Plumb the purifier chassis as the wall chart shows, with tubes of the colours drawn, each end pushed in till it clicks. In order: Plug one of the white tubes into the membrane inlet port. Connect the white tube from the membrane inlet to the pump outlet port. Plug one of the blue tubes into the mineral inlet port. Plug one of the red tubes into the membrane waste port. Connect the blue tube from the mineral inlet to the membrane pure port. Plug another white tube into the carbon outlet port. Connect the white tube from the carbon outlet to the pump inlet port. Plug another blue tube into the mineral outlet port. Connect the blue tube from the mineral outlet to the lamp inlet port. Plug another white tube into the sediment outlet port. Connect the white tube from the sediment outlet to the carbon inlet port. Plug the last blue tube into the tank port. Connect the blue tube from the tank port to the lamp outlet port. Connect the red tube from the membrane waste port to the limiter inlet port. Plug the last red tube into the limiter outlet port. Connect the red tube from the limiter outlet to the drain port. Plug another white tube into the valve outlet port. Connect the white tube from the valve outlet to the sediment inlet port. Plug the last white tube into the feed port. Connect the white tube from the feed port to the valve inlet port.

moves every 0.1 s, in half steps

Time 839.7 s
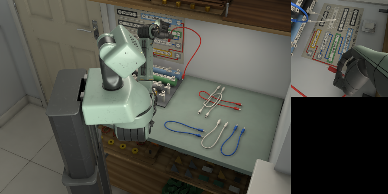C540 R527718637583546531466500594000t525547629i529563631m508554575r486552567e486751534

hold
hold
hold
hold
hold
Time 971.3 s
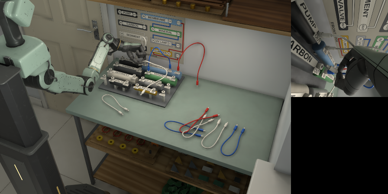C540 R486778660556563446573495569000t521546631i525563630m508554576r486552567e403763591

hold
hold
hold
Rm500501499
hold
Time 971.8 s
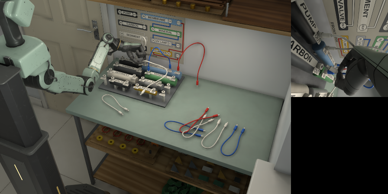C540 R486778660556563446572495569000t521546631i525563630m508554576r486552567e403763591

hold
hold
hold
hold
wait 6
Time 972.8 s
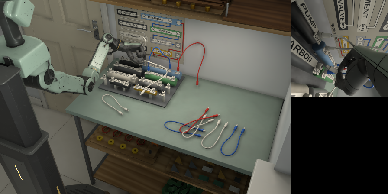C540 R486778661556563446572495569000t521546631i525563630m508555575r486552567e403763591

hold
hold
hold
hold
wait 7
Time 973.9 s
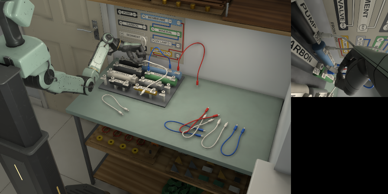C540 R486778661556563446572495569000t521546631i525563630m508555575r486552567e403763591

hold
hold
hold
hold
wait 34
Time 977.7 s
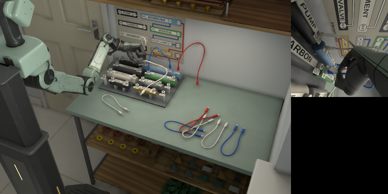C540 R486778661556563446572495569000t521546631i525563630m508555575r486552567e403763591

hold
R499498502496496499500
R499496502494490498500
R499496504493486496500
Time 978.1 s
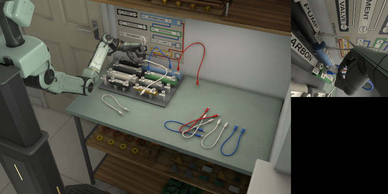C540 R486778661559561447569496572000t521546631i525563630m508555575r486552567e403764591

R501496504492482493500
R500494506490476492500
R500496506489474490500
R500498506489472490500
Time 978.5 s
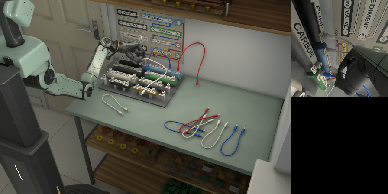C540 R486776663572553454555498584000t521546631i525563630m508555575r486552567e401768586

R500502506489470490500
R500504506489472490500t503516490i502488493
R501506504488476492500t503519488i503486491
R501508504490480492500t502515491i501489494
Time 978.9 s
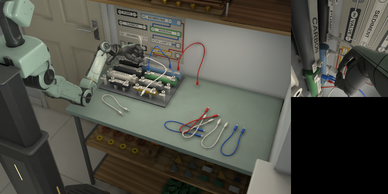C540 R487777665583544466537503593000t522546631i526563630m508555575r486552567e400774580

R501508504494482494500t502515491
R501506503495486496500
R502502501495490496500i496491494
R500502500i496491495
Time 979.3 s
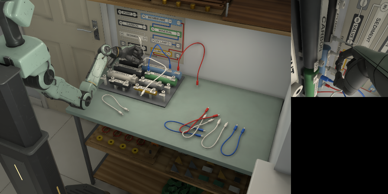C540 R487778665587540472528505596000t525545631i533561630m508555575r486552567e399776577

Ri495492495
hold
Ri496491494
hold
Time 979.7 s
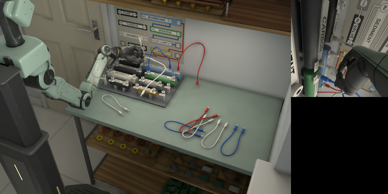C540 R487778665588540472528505596000t521546631i525563631m508555575r486552567e399776577

Rt502514491
Rt502515491i502489494
hold
Rt502515491
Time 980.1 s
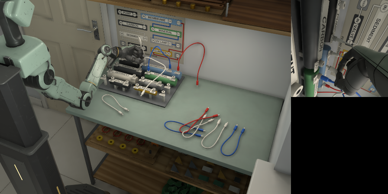C540 R487778665588540472528505596000t522546631i527563631m508555575r486552567e399776577

Rt501512493i499492495m500499501r500500501
Rt501509495i499495497m500499503r500499502
Rt501507496i500496498m500499504r500499504
Rm500499505r500499504
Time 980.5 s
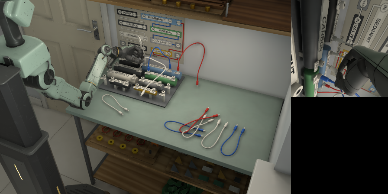C540 R487778665588540472528505596000t521546631i525564631m508553579r486551570e399776577

R502502501499498502500m500499504r500499504
R504506501501496504500m500500503
R502508501501498504500m500500502r500499502
R500512500
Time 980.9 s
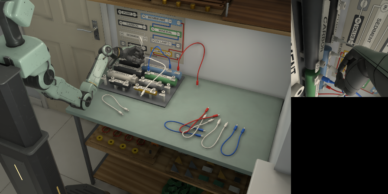C540 R487779666587542474526506596000t521546631i525564631m508553583r486549574e399776576

R500510500
R500508500
R500506500m500500501
R498508499
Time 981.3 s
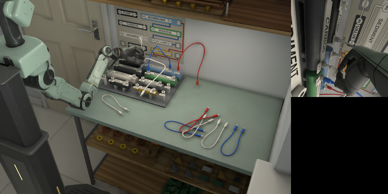C540 R488781666587542474526506596000t521546631i525564631m508552584r486549574e399776576

R494506500499500491500t502508495i501494497
R487504502499500478500t502509495
R483504500500498470500i501493497m500500499
R481506500500498470500t502510494i501492496
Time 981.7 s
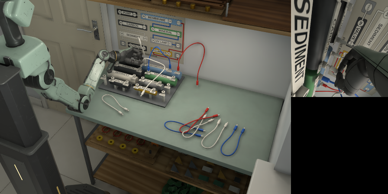C540 R485780665593527474527501596000t521546631i525564631m508553583r486549574e396779573

R485506501503506484500
R491504501509514503500t502511494
R493504502512516515500t502512493i502491495
R494504500513516517500i502490495
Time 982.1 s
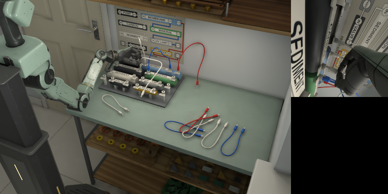C540 R483780665589532468536495593000t521546631i525564631m508552583r486549574e395778575

R494502498515518518500t503513493i502490494
R494504498515518518500i502489494r500500499
R496506501508512513500t503514492
Rm500500499
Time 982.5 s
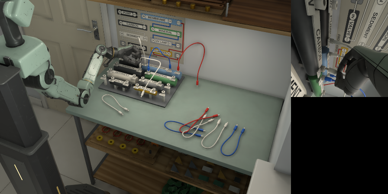C540 R482780665582543462545491589000t522547631i526564631m508552583r486549573e396775580

R498508499499502502500t502514492i501488493
Rt502515491i501487492r500501499
Rt502515491i500487492m500500499
Rt502515490
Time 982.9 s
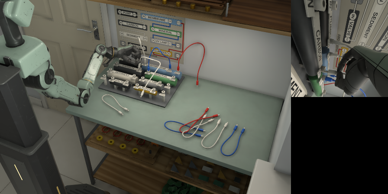C540 R482780665581544462546491588000t520547630i526564631m508553582r486550572e396775580

Rt503516490i501486491
Rm500500499r500500499
Rt504517490i503485491
R503496499t504518489
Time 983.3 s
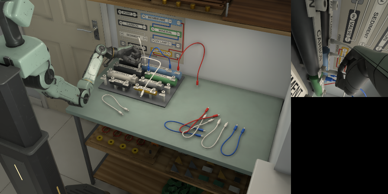C540 R482780665581544462546492588000t520547630i525563631m509553581r486550571e396775580

R504484499t505518489i504484490
R510478501498496499500t505519488m500501499r500500499
R513476500496492501500t504518489i503485490m500501497r500501498
R513482500491486501500t504514492i503489493m500500497r500501497
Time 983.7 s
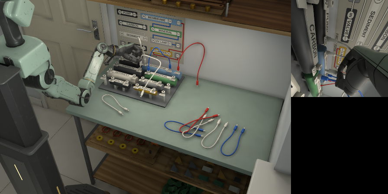C540 R484775665583543464542494591000t520547630i525563631m509553578r486551570e397774580

R513490500489482502500m500501497
R513500500488482504500t504515491i503488493r500501498
R513504500488482504500
R508508501490486503500t504514492m500500499
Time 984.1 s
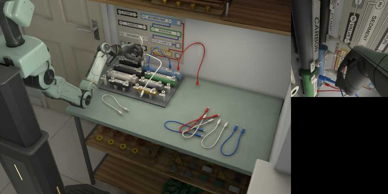C540 R487776666586542472529504595000t520547630i525563631m509554576r486552567e399775578

R504512499494490500500
R503510499
hold
R500500500499500502500
